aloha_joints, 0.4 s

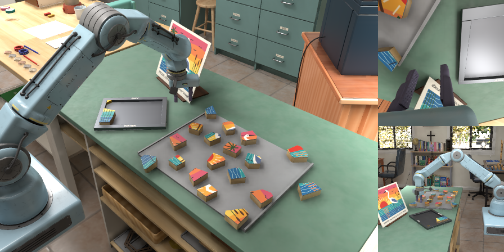R joints 8 48 14 79 -30 64 -59, 666 -1 86, -1 0 -100, -78 63 0, 41. Torso joints 463. Base. Camera -91 -781 754, 58 56 -59, 69 -73 -1
[0.142, 0.839, 0.247, 1.385, -0.530, 1.113, -1.032, 0.57, 0.463, 0.000, 0.000, 0.000]

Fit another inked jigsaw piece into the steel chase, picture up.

[0.198, 1.027, 0.229, 0.998, -0.604, 1.346, -1.294, 0.57, 0.463, 0.000, 0.000, 0.000]
